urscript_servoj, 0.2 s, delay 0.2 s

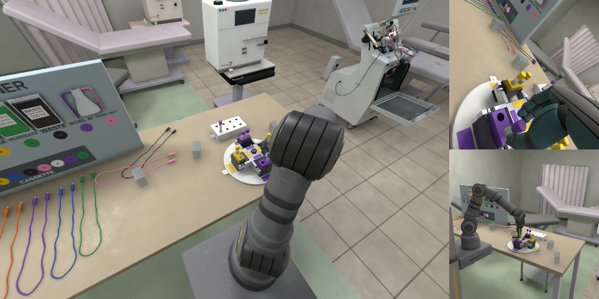R joints 44 12 -17 116 48 63 -117, 324 -243 125, 1 2 -100, 88 48 2, 28, tips 13 19 105, 18 60 106, 3 60 105. Torso joints 551. Base. Camera 9 122 672, 58 -30 -75, -46 -89 0
servoj([0.7748, 0.2164, -0.3008, 2.0184, 0.8425, 1.1056, -2.0347])
rq_move(166)
set_thumb([0.013, 0.019, 0.105])
set_index([0.018, 0.060, 0.106])
set_middle([0.003, 0.060, 0.105])
set_torso([0.551])
set_base([0.000, 0.000, 0.0000])

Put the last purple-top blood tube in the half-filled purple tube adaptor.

servoj([0.7136, 0.1613, -0.2747, 1.9629, 0.8180, 1.0897, -1.8466])
rq_move(168)
set_thumb([0.013, 0.019, 0.104])
